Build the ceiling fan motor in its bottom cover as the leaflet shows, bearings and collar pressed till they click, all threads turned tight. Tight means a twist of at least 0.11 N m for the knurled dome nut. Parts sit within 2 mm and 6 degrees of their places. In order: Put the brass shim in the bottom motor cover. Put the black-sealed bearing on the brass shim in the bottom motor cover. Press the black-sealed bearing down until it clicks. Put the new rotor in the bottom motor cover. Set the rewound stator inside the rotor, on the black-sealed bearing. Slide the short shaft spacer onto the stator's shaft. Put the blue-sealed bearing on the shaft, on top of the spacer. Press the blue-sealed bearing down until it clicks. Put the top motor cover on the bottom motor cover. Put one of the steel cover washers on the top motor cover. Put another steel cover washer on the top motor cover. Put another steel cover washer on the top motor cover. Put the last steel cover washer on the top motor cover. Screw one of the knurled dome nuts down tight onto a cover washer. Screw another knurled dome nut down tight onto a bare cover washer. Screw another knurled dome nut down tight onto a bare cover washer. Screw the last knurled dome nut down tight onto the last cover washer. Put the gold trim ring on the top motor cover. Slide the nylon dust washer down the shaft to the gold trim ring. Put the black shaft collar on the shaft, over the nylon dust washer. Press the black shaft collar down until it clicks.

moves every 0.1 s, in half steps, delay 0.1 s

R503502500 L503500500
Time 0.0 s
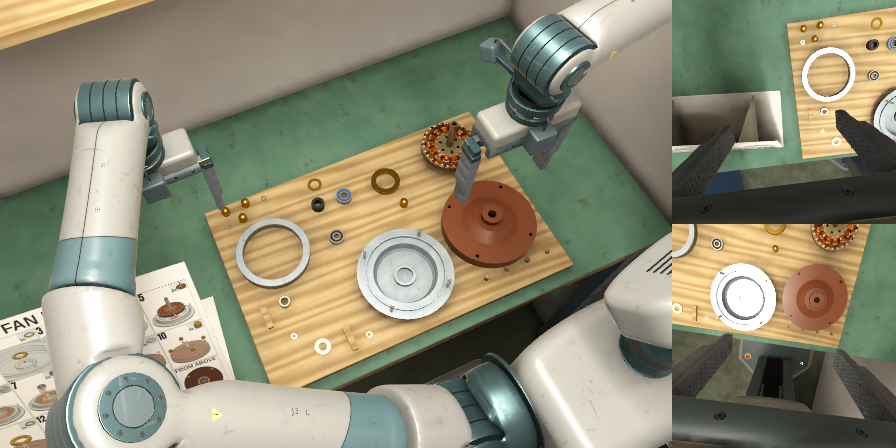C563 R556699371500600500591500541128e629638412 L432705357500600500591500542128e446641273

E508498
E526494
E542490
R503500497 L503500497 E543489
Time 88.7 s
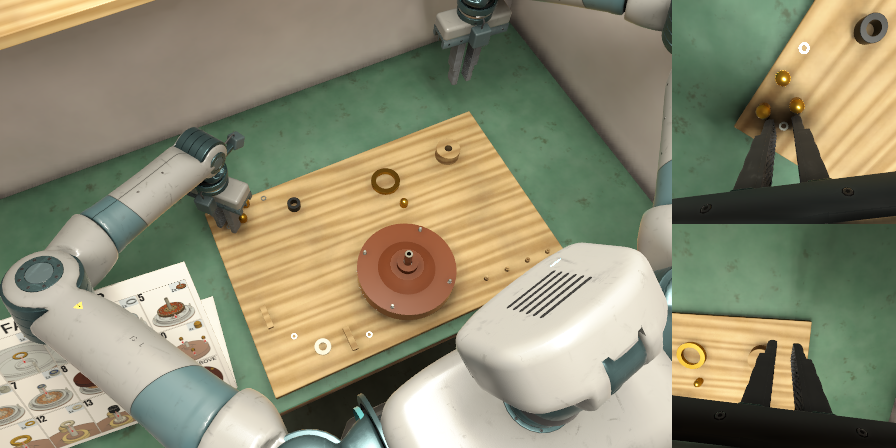C563 R555742457500600500594500533018e625659411 L435779393500600500592500461021e399688319

hold
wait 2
L500504497500500500497
hold
L500504497500500500496
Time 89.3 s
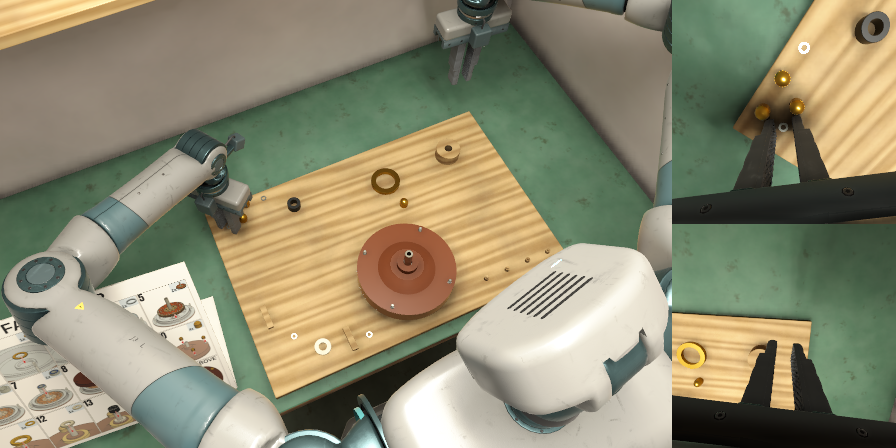C563 R555742457500600500594500533018e625659411 L436780392500600500592500461021e399688319

hold
L498504499500500500497
hold
L500504497500500500497
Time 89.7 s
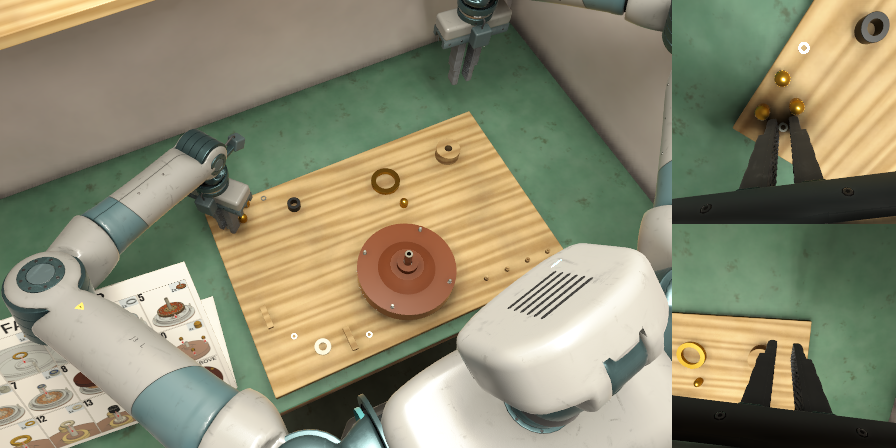C563 R555742457500600500594500533018e625659411 L436780392500600500592500461014e399688319

hold
L501504498500500500497
hold
hold
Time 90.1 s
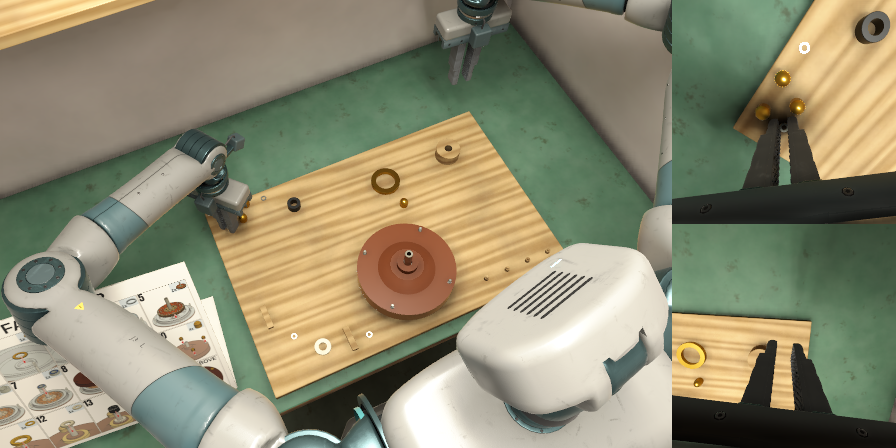C563 R555742457500600500594500533018e625659411 L435780393500600500592500461011e399688319

hold
hold
L500504497
hold
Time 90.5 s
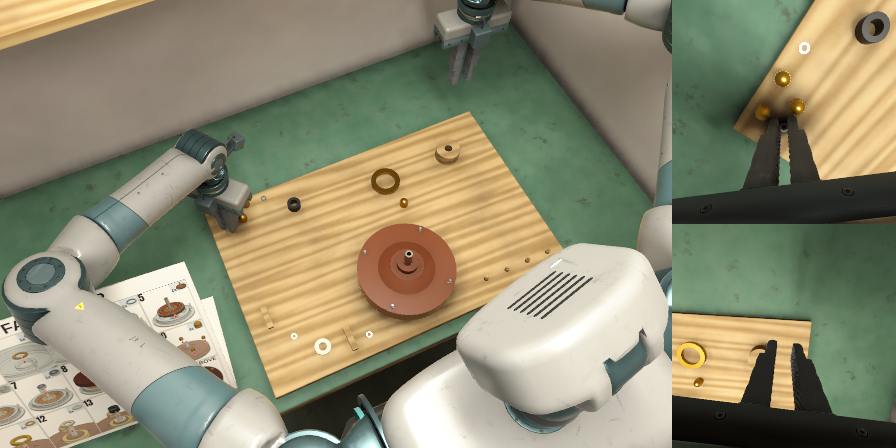C563 R555742457500600500594500533018e625659411 L436780393500600500592500461010e399688319

hold
L500480497
L508456496
L538432486
L575426474e503456510
L609434461
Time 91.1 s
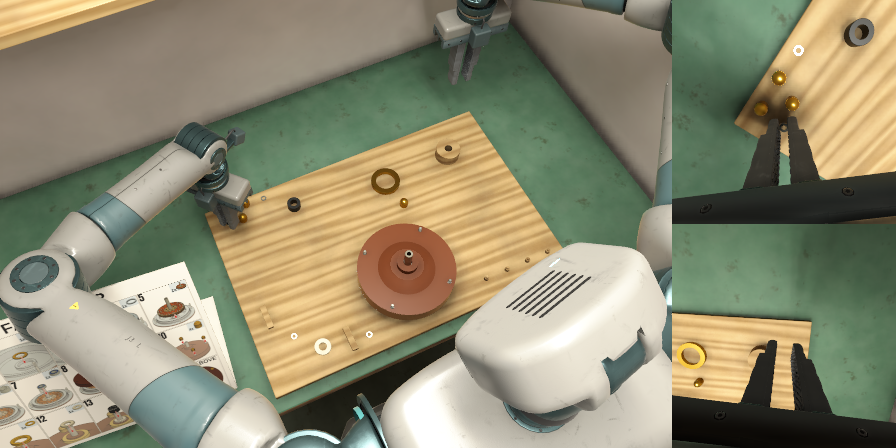C563 R555742457500600500594500533018e625659411 L438773392500600500592500461010e399686319

L628444456
L638454453
L639458451
L640460450e542478557
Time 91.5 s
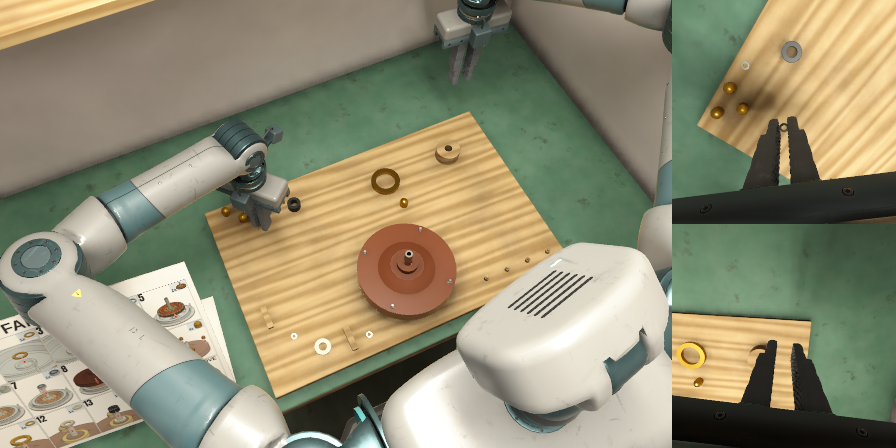C563 R555742457500600500594500533018e625659411 L458764385500600501592500461010e401680323

L640462450
L642460451
L642460451
L642460451
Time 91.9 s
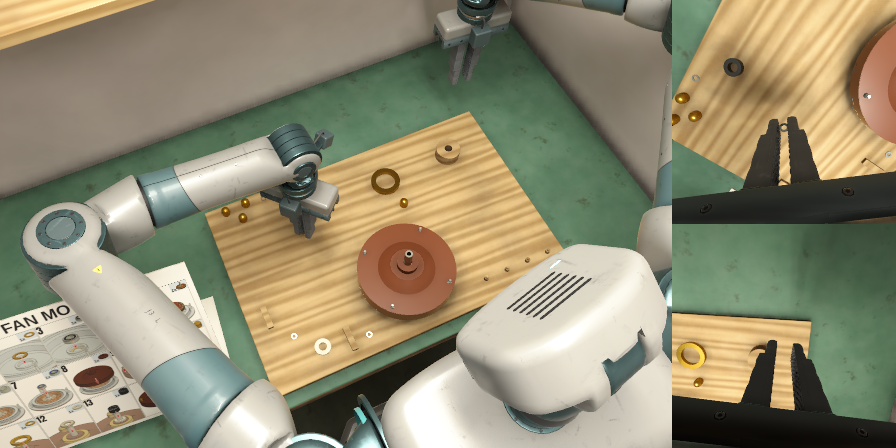C563 R555742457500600500594500533018e625660411 L480758378500600500592501461010e408677332

L642460451
L640462450
L641464448e601476575
L643468449e609476574
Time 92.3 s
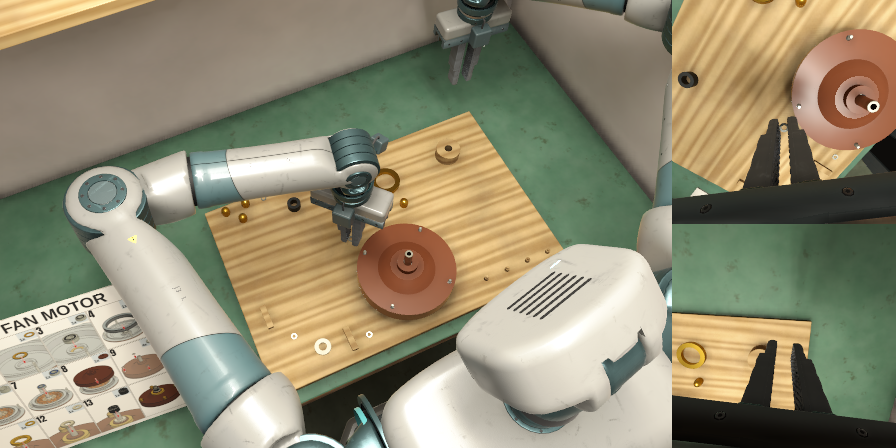C563 R555742457500600500594500533018e625660411 L502751371500600500592500461010e420674343

L643476449
L643490449
L643506449
L634530451
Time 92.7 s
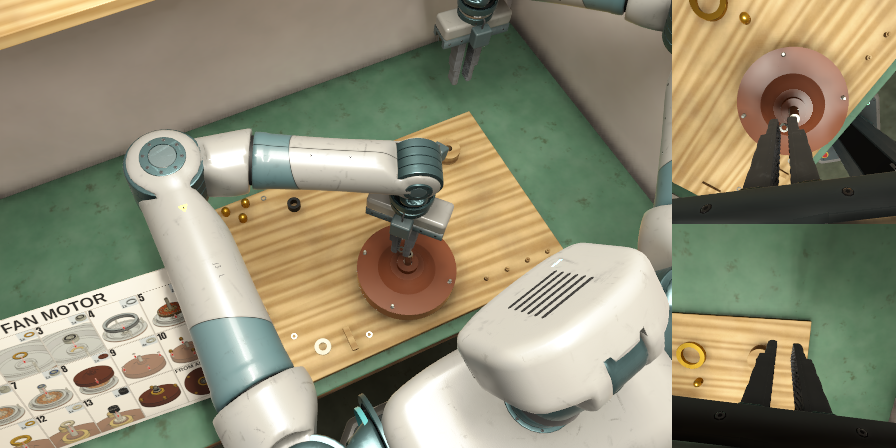C563 R555743457500600500594500533018e625659411 L524748363500600500592500461010e439671355

L621550455
L591558465
L561554478
L532538487
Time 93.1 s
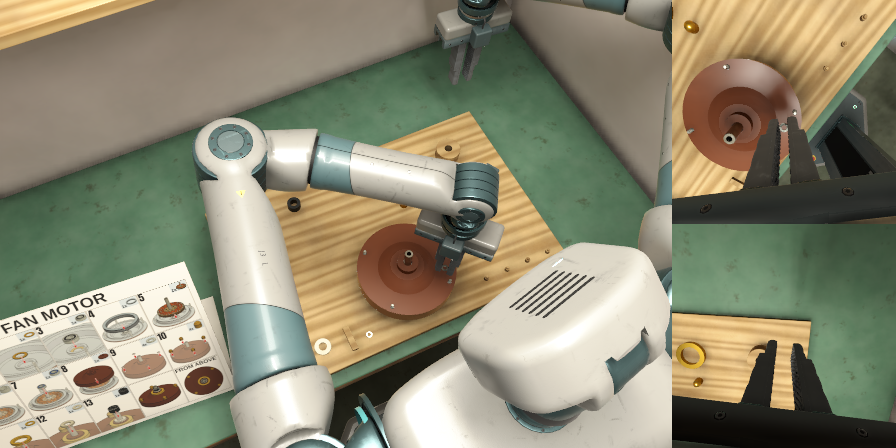C563 R555743457500600500594500533018e625659411 L543755357499600500592500461010e458675363

hold
hold
hold
hold
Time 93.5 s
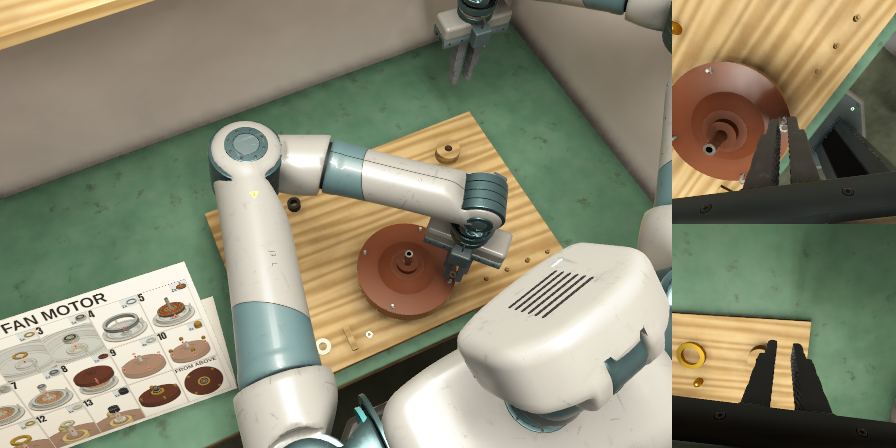C563 R555742457500600500594500533018e625659411 L546758356500600500592500461010e462679364

hold
hold
hold
L497502498
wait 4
L500516497
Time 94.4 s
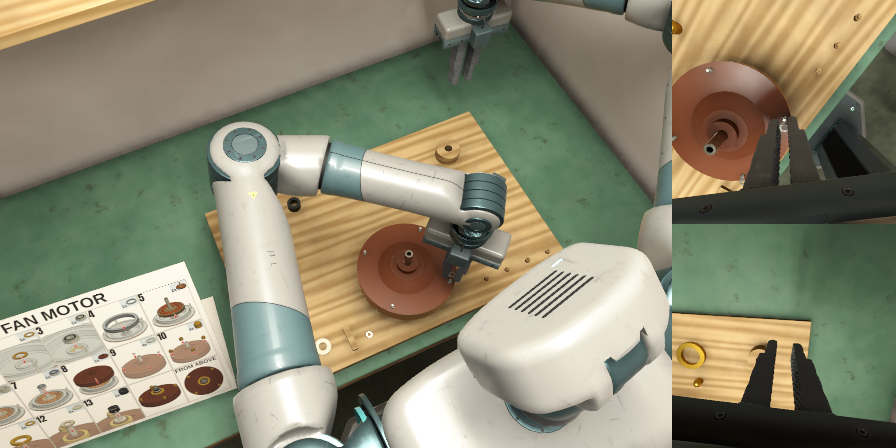C563 R555743457500600500594500533018e625659411 L545758356500600500592500461010e462679364

L500530497
L500536497
L500532497
L500528497
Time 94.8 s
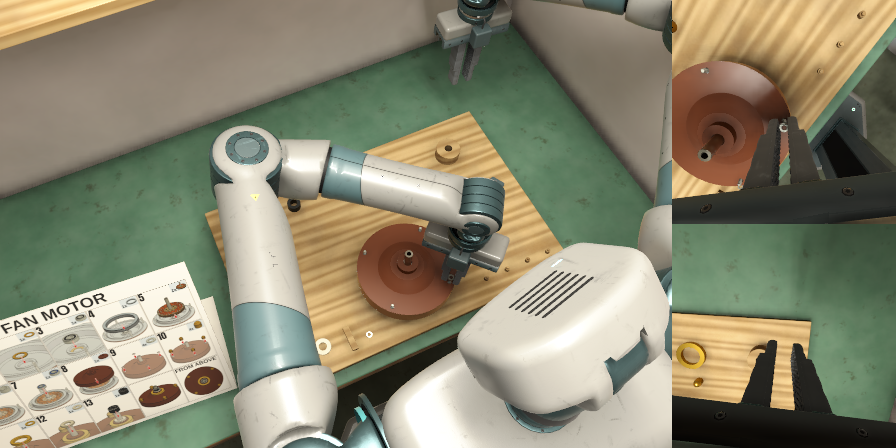C563 R555743457500600500594500533018e625659411 L545762356500600500592500461010e462681364

L500524497
L500524497
L498522499
hold
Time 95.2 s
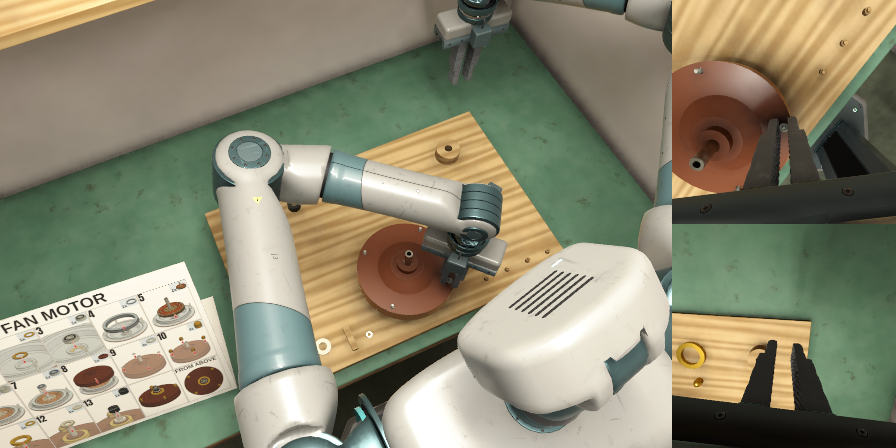C563 R555742457500600500594500533018e625659411 L545766356500600500592500461010e462684364

L500510497
L500504497
hold
hold
L500502497500500500511
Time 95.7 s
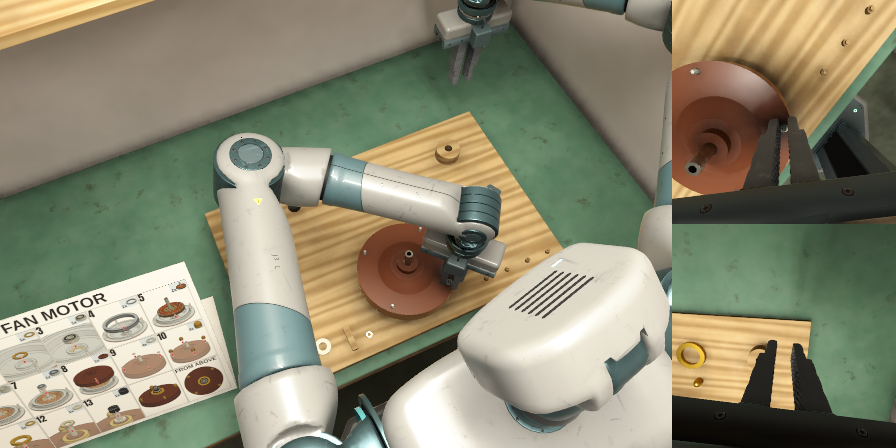C563 R555742457500600500594500533018e625659411 L545767356500600500592500461010e462685364

hold
hold
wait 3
L496480499500498500500
L492454501500494500500
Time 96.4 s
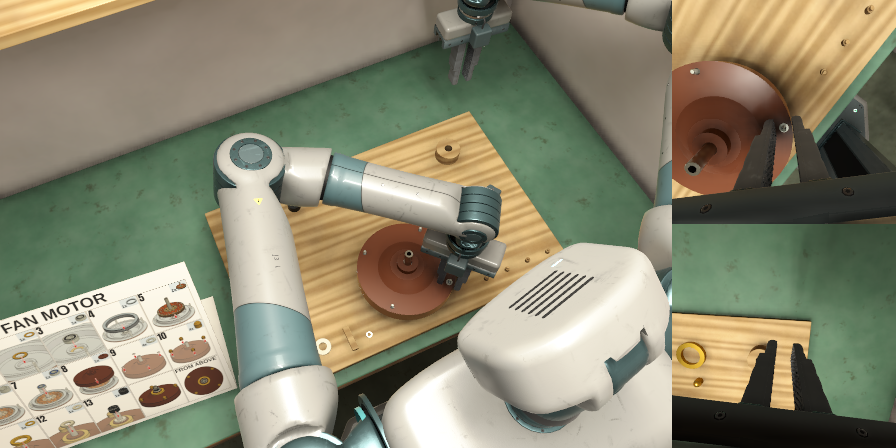C563 R555743457500600500594500533018e625659411 L545767356500600500592500461021e463685364

L476424512500486500500
Re497498500 L456406522500478500500e450430487
L430408537500472500500
L407422548500470500500
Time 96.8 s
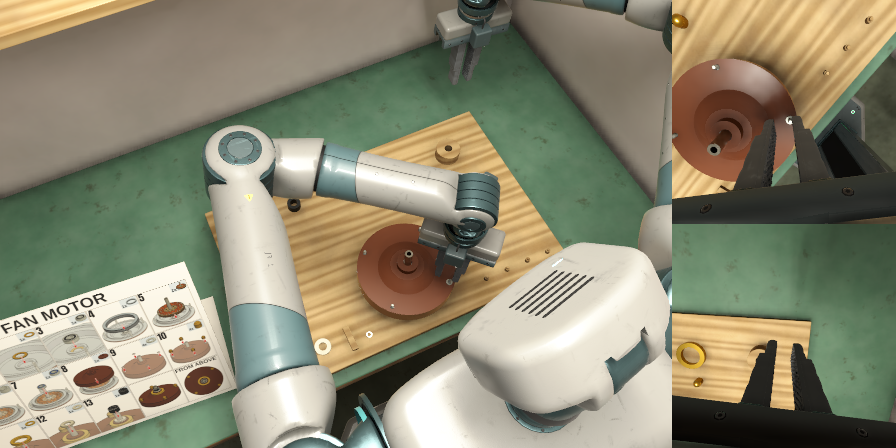C563 R555743457500600500594500533018e625659411 L543758358500600500594500466021e459679363

L391450559500470500500
L379476565500470500500
L377500568500470500500
L374516568500470500500
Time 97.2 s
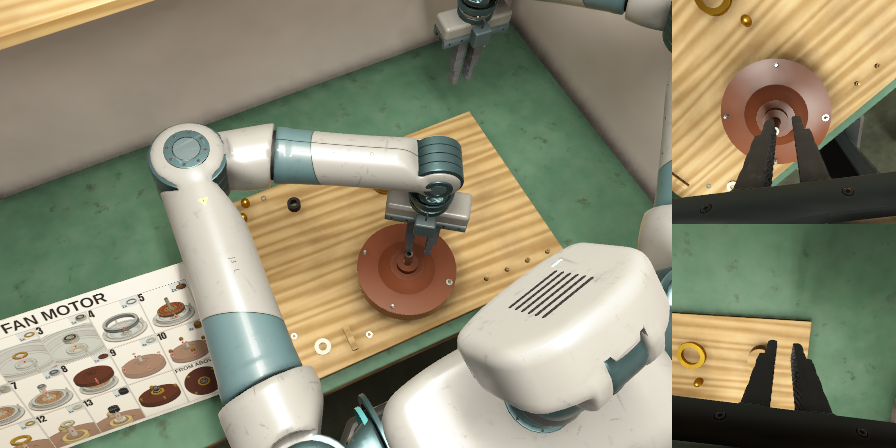C563 R555742457500600500594500533018e625659411 L527748367500600500598500482021e443672357

L375530567502470501500
L375538567502470501500
L378542566502470501500e427522450
L378544566502470501500e439522454
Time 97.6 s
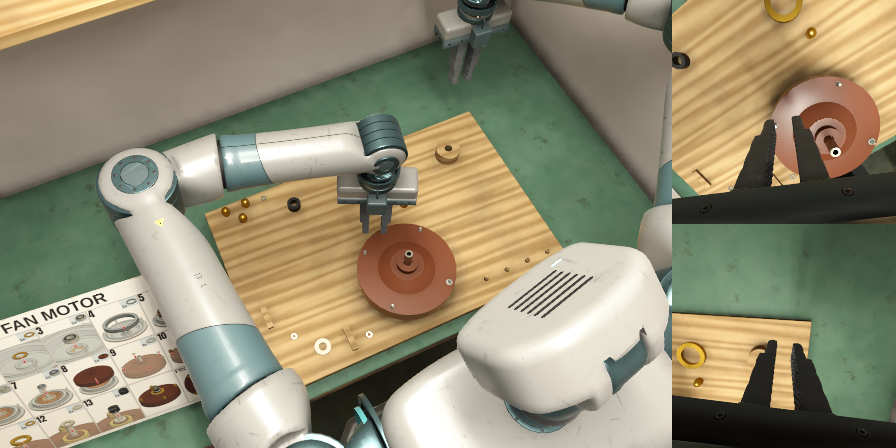C563 R555742457500600500594500533018e625659411 L510750376501600500600499496021e428674349

L378544566502470501500e445520456
L378544566502470501500
L378544566502470501500
L378544566502470501500
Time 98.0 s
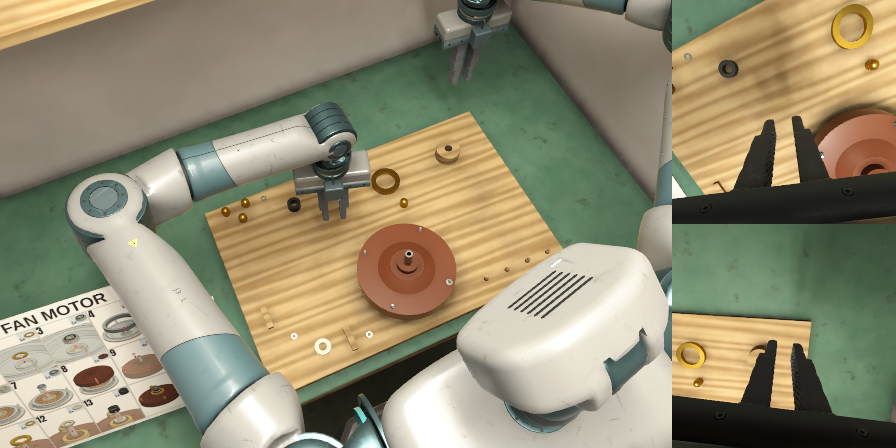C563 R555743457500600500594500533018e625659411 L489758388500600500599500515021e419678342

L378544566502470501500
L378544566502470501500
L383544563500470500500e486526485
L393546560502470501500e495520494
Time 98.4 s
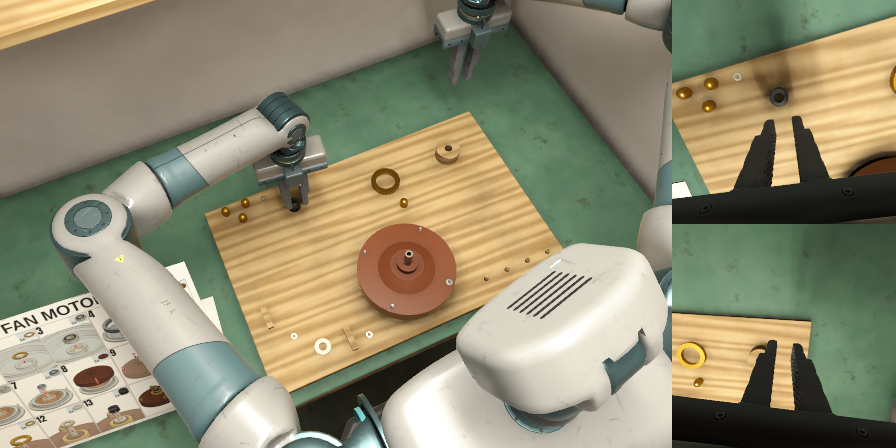C563 R555742457500600500594500533018e625659411 L469765399501600500595500531021e413682337

L415542547502476501500e500522497
L442540531502484501500e501518498
L468526516502490501500e505518504
L484514508e503508502
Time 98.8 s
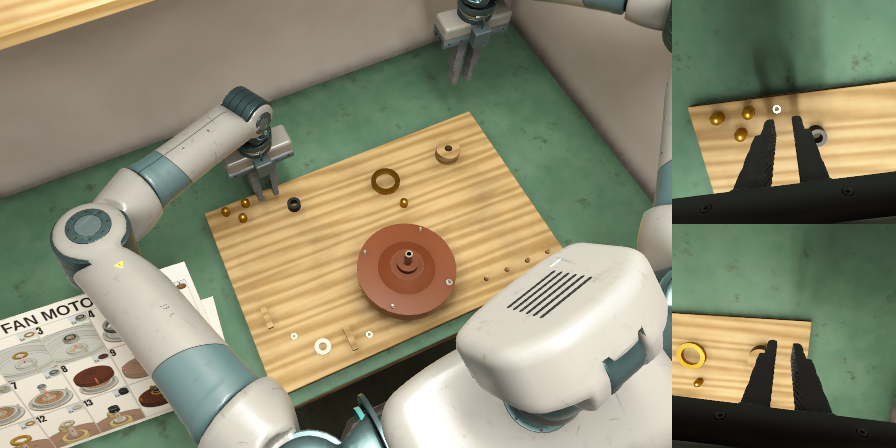C563 R555742457500600500594500533018e625659411 L455772407501600499590500544021e413686336

hold
hold
hold
hold
hold
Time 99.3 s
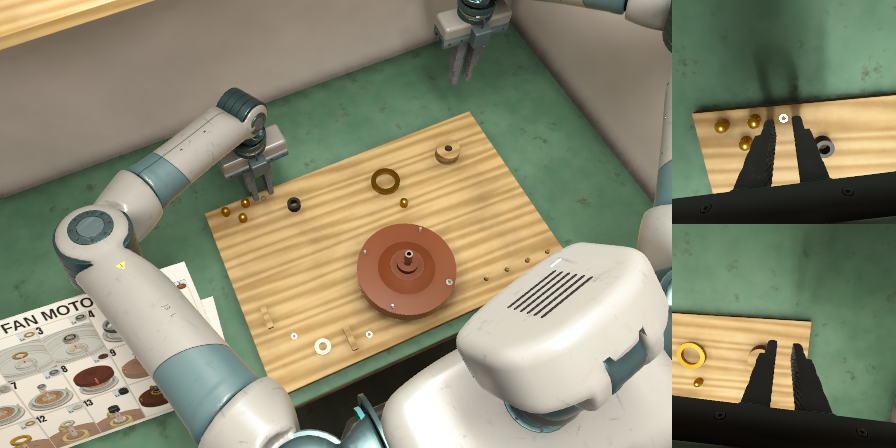C563 R555742457500600500594500533018e625659411 L453773409500600500589500546021e413687336

L502500497
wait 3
L500520500
L498538503
L499546502
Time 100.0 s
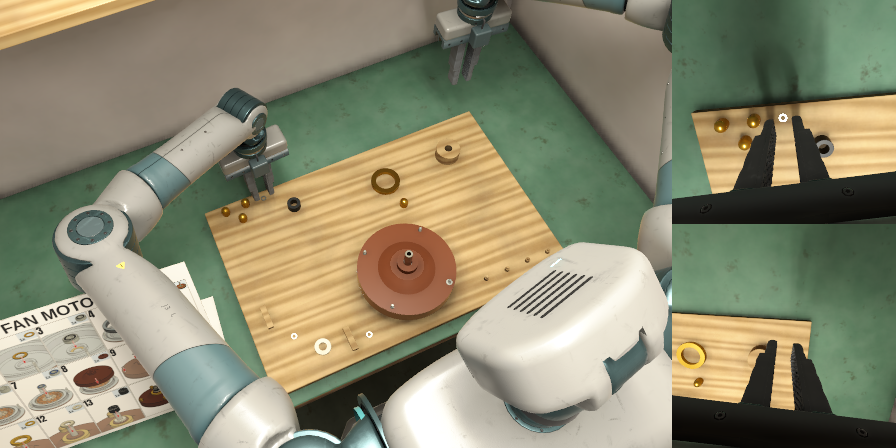C563 R555742457500600500594500533018e625659411 L453774409500600500589500546021e413687336

L497538500
L500522500
hold
hold
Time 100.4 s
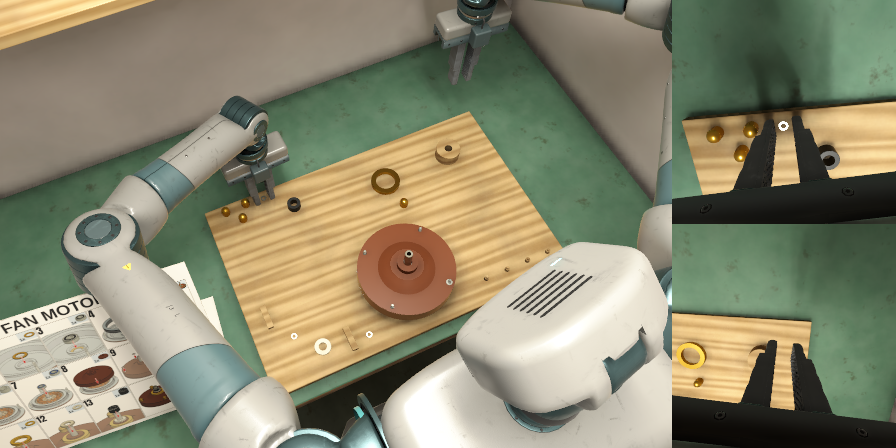C563 R555743457500600500594500533018e625659411 L453779409500600500589500546021e414691336

hold
L500504497500500500497
L500504497500500500496
hold
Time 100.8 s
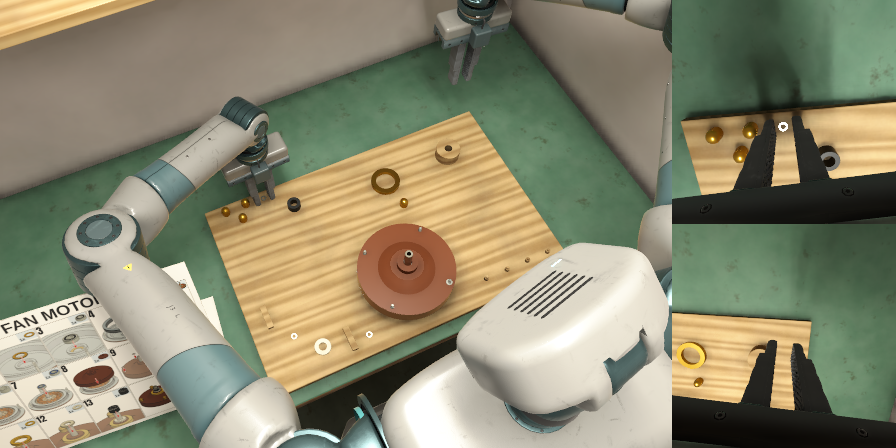C563 R555742457500600500594500533018e625659411 L453780409500600500589500546021e414691337

L500504497500500500497
hold
L500504497500500500497
hold
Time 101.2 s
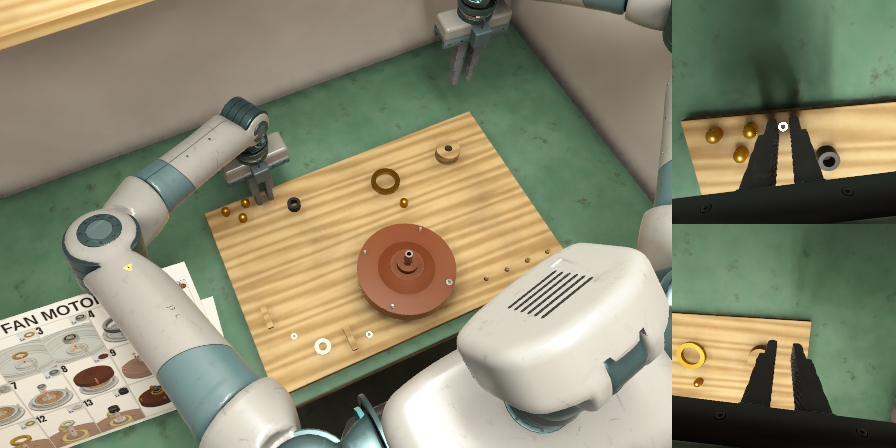C563 R555742457500600500594500533018e625659411 L453780409500600500589500546015e414691337

L500504497500500500497
hold
hold
hold
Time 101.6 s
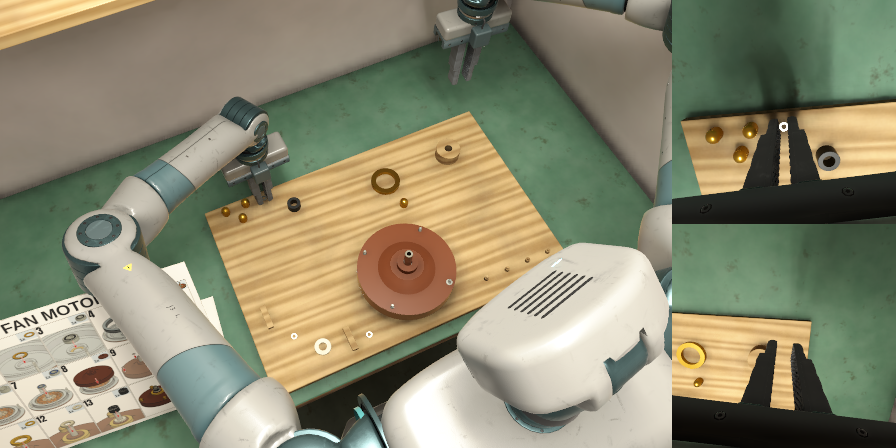C563 R555742457500600500594500533018e625659411 L453780409500600500589500546011e414691337

hold
L505482496
L515460494
L549444484
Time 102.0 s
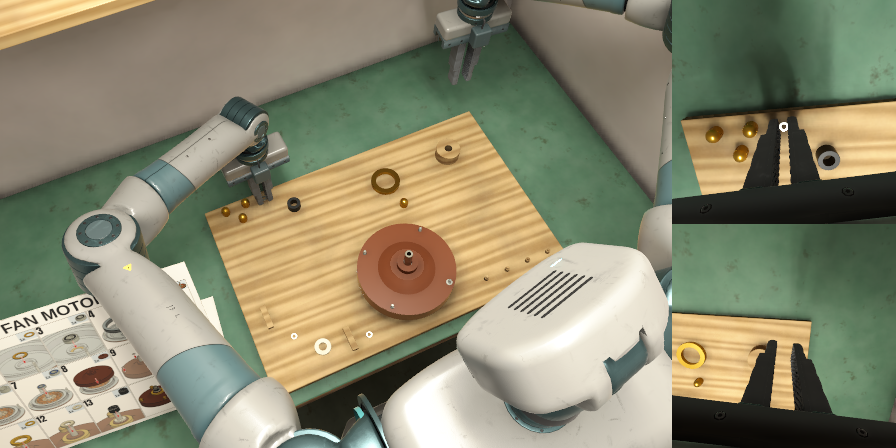C563 R555743457500600500594500533018e625659411 L453779409500600500589500546011e414691336

L584444471e512466517
L617452460e522472524
L631460455e532476531
L638466453e543482540
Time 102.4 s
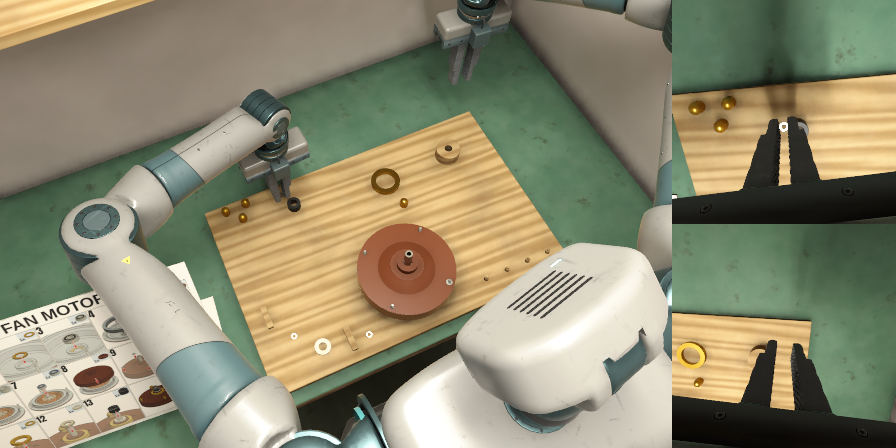C563 R555742457500600500594500533018e625659411 L466771405500600500589500546011e415686338

L639468451e547486540
L642472451e555486546
L642472451
L640472453
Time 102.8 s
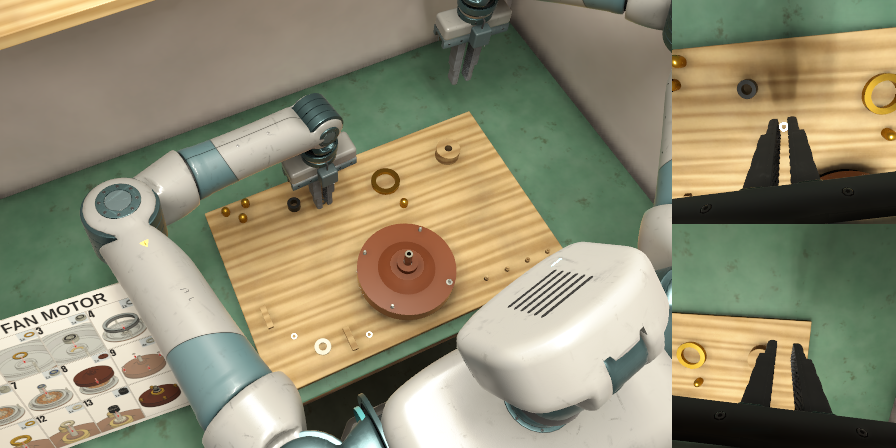C563 R555742457500600500594500533018e625659411 L488765398500600500589500546011e422683344

L640468453
L639470451
L640472450
L636474452
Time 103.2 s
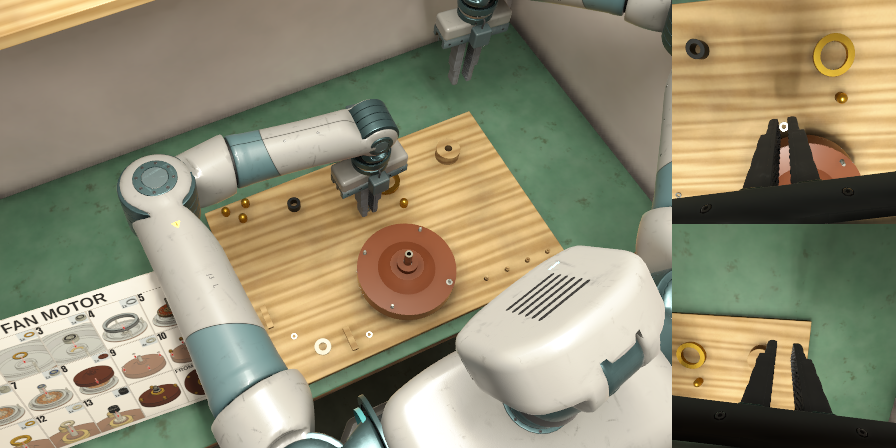C563 R555742457500600500594500533018e625660411 L510761391500600500589500546011e433681352

L628478456
L605488463e579492534
L576500472
L543506482
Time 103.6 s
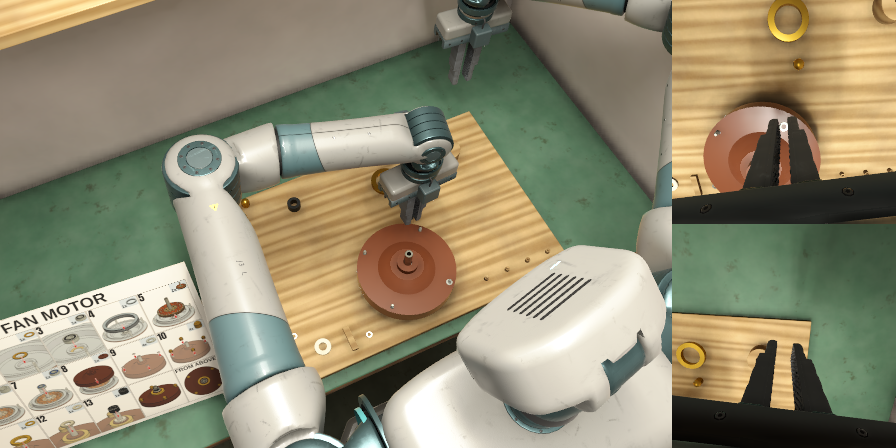C563 R555742457500600500594500533018e625660411 L527758385500600500589500546011e448680359

hold
hold
hold
hold
L502516497
